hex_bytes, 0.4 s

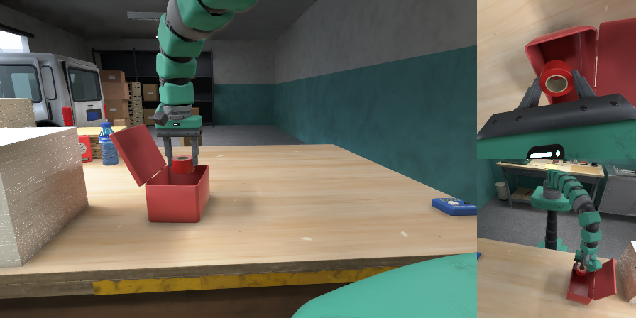R -152 175 679, 1 100 10, -100 1 5, 58. Camera 329, 0 24 97, 100 0 0

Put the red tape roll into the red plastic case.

7D78B981180080080097B
